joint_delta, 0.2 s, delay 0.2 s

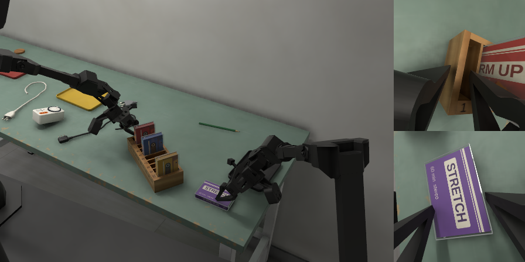R joints 35 32 98 44 46 102, 396 -110 822, -12 53 -84, 98 -7 -18, 66. L joints 16 27 100 44 43 131, 501 240 851, 14 -54 -83, -60 -71 36, 25. Camera -352 -336 1603, 75 32 -58, 40 -92 2

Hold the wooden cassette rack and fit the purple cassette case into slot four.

R503500496485504512495 L499500500502498495490
